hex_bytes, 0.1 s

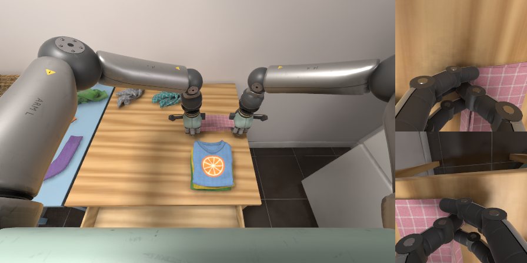R 188 619 449, 0 99 14, -1 14 -99, 0, tips 0 -7 143, 23 -14 139, 0 10 148, -23 -5 143. L -22 618 449, 0 99 14, -1 -14 99, 0, tips 0 4 144, 23 10 139, 0 -12 147, -23 3 144. Base. Head 0 54. Camera 1444, 0 82 58, 100 0 0

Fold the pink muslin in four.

800800800800800800FF580074C85D8008A182D80089A82D8008A3833800800800800800800FFF8008CD86480076C82880076D82A80076082D800800800800800
